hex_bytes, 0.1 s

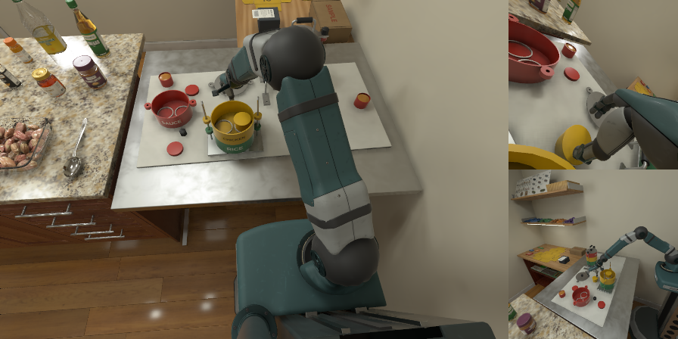R -98 687 681, 0 100 0, -37 0 93, 66, tips 15 8 125, 23 88 126, 7 89 126. Base. Head -4 62. Camera 764, 0 88 47, 100 0 0

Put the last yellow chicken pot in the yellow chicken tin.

7FE7B97FF80080080049E800800800800800800800800800800800800800800
